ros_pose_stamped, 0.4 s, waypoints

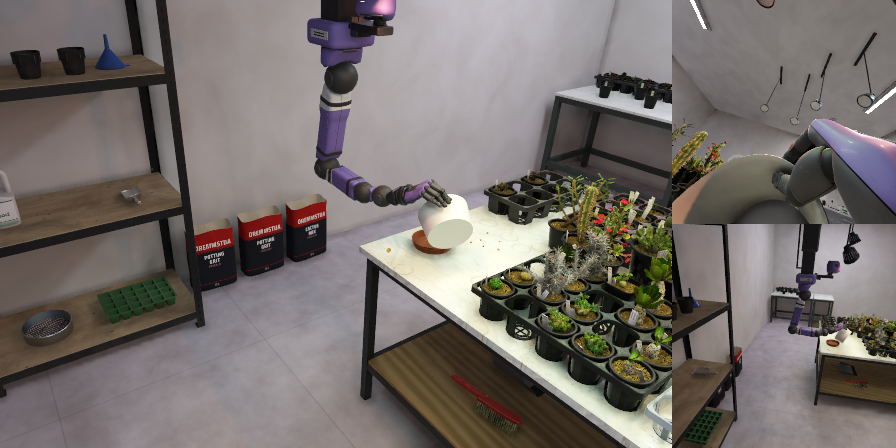R 445 124 224, 82 46 -33, 40 -5 92, 0, tips 15 40 121, 19 52 120, 5 52 122, -12 47 118, -27 51 106. Base. Camera 1538 -1050 941, -74 50 -46, 55 83 2
pose: {position: {x: 0.4448, y: 0.1243, z: 0.2242}, orientation: {x: 0.495, y: 0.649, z: 0.530, w: 0.230}}
gripper: {position: 0.0000}
thumb: {thumb_x: 0.0153, thumb_y: 0.0400, thumb_z: 0.1214}
index: {index_x: 0.0187, index_y: 0.0525, index_z: 0.1202}
middle: {middle_x: 0.0049, middle_y: 0.0518, middle_z: 0.1219}
ring: {ring_x: -0.0121, ring_y: 0.0470, ring_z: 0.1178}
little: {little_x: -0.0275, little_y: 0.0510, little_z: 0.1064}
base: {forward: 0.0000, left: 0.0000, turn_left: 0.000}

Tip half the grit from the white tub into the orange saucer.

pose: {position: {x: 0.4286, y: 0.1321, z: 0.2211}, orientation: {x: 0.442, y: 0.649, z: 0.545, w: 0.294}}
gripper: {position: 0.0002}
thumb: {thumb_x: 0.0192, thumb_y: 0.0670, thumb_z: 0.1073}
index: {index_x: 0.0195, index_y: 0.0364, index_z: 0.1131}
middle: {middle_x: 0.0049, middle_y: 0.0457, middle_z: 0.1185}
ring: {ring_x: -0.0122, ring_y: 0.0478, ring_z: 0.1175}
little: {little_x: -0.0273, little_y: 0.0517, little_z: 0.1069}
